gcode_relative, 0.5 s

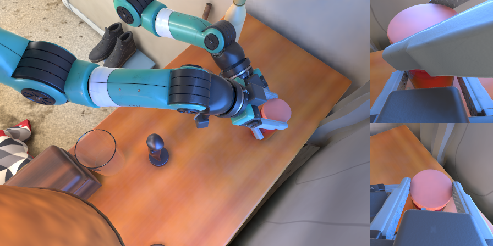R 516 227 122, 49 64 -59, 79 -61 -1, 60. L 525 228 46, 86 -13 -50, -15 -99 0, 60. Base. Camera 522 -81 600, -25 29 -92, 73 68 1

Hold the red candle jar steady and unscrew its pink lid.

T1 G91 G1 X0.1 Y-0.7 Z1.5 A-0.2 B-0.4 C12.2 S69.6
T2 G91 G1 X0.0 Y0.0 Z0.0 A0.0 B0.0 C0.0 S50.7
